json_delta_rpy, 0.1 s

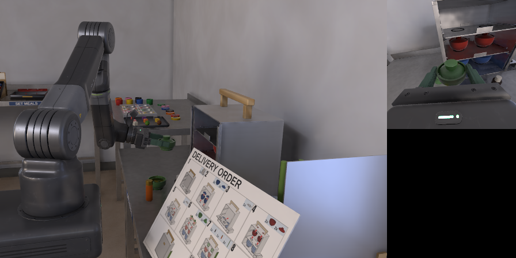R 429 433 929, 97 -14 -21, -15 -99 0, 70. Base. Camera 169 -844 1306, 27 93 -24, 96 -27 3

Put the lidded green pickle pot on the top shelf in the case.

{"arm": {"position": {"x": 5.2, "y": -9.2, "z": 12.0}, "grip": 0.55}}
